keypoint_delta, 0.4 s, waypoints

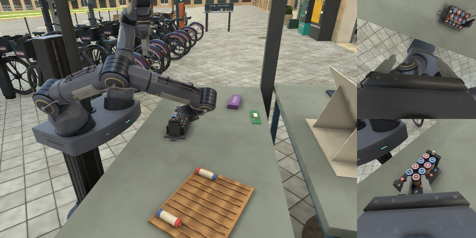R -6 447 900, -42 62 67, 85 0 53, 24. L -165 206 1158, 0 100 -1, 0 -1 -100, 110. Base. Camera 529, -2 45 89, 100 4 0

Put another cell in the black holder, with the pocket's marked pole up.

R500486498 L500500500 B500500500
